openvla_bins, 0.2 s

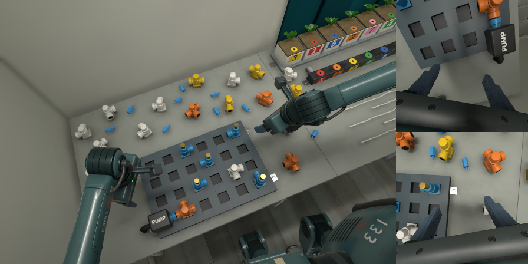R 216 -34 767, -19 11 98, 79 -57 22, 80. L -170 152 695, 7 44 90, -15 89 -42, 80. Base. Camera 798, -6 -44 -90

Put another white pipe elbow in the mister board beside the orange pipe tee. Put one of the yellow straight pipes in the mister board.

152 100 140 142 130 152 186 96 119 138 126 117 103 186 128 128 128
